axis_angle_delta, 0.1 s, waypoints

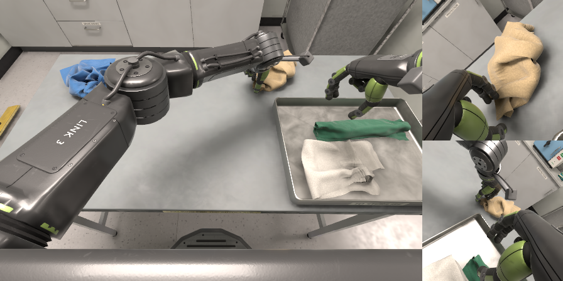R 395 -290 991, 2 0 -100, 91 41 2, 46, tips 15 16 125, 24 77 125, 6 77 125, -10 40 66, -22 39 59. L 611 -152 850, 2 -1 -100, -99 10 -2, 40, tips 15 -19 124, 24 -74 125, 7 -75 125, -10 -40 66, -21 -39 59. Base. Head 0 58. Camera 91 -3 1327, 53 0 -85, 0 -100 0

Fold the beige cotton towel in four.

right position: 0.0 0.0 0.0; rotation: -0.06 0.14 -0.99 0.6; gripper: 4.7; thumb: 0.0 0.0 0.0; index: 0.0 0.0 0.0; middle: 0.0 0.1 0.0; ring: 0.0 0.0 0.0; little: 0.0 0.0 -0.1
left position: 0.0 0.0 -1.0; rotation: 0.90 -0.40 -0.14 0.2; gripper: 4.0; thumb: 0.0 0.0 0.0; index: 0.0 -0.1 0.0; middle: 0.0 0.1 0.0; ring: 0.0 0.0 0.1; little: 0.0 0.0 0.0
base: 0.0 0.0 0.0
head: -0.6 -0.1
